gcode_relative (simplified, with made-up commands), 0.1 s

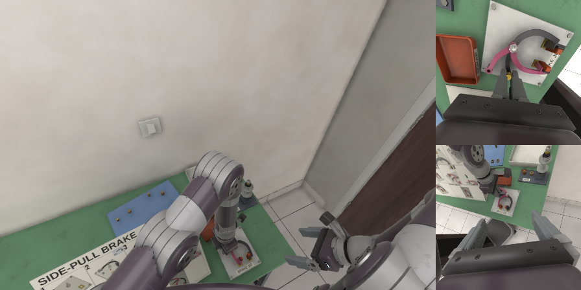R 266 -234 256, 36 55 -75, 79 -61 -8, 94. L 332 -22 45, 0 0 -100, -85 -53 0, 11. Base. Camera 24 -1 904, 72 1 -70, 1 -100 0

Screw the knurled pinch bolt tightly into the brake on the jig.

T2 G91 G1 X0.2 Y-0.1 Z3.2 A-0.1 B-0.2 C-6.6 S0.0
